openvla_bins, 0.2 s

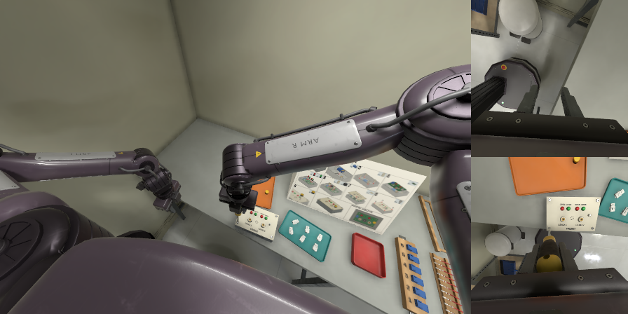R 10 182 557, 1 63 78, 96 21 -18, 33. L -259 206 676, 0 63 77, 23 -75 62, 42. Base. Head 20 50. Camera 756, 0 -64 -77

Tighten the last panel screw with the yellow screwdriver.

128 129 128 128 74 61 1 128 128 128 128 128 128 98 128 128 128 128 128
